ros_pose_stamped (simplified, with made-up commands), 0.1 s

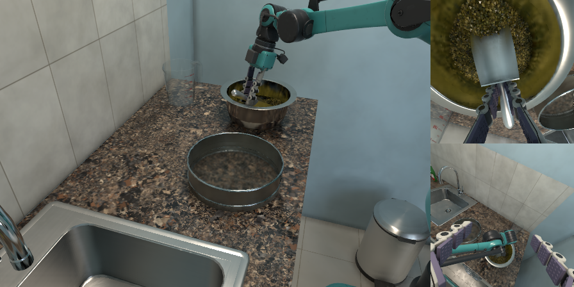R 446 -264 577, 81 28 -51, 38 -92 9, 116. L 653 -249 101, 19 20 -96, -76 65 -1, 16. Camera 462 721 599, 24 -79 -57, -95 -30 1
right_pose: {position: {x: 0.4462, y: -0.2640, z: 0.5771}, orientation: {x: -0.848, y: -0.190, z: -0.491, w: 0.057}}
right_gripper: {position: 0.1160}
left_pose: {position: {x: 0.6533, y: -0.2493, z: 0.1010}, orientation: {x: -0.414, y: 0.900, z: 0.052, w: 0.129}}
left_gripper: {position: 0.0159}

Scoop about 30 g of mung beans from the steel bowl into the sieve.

right_pose: {position: {x: 0.4462, y: -0.2638, z: 0.5771}, orientation: {x: -0.848, y: -0.190, z: -0.492, w: 0.056}}
left_pose: {position: {x: 0.6489, y: -0.2499, z: 0.1103}, orientation: {x: -0.445, y: 0.895, z: 0.012, w: 0.045}}
left_gripper: {position: 0.0000}
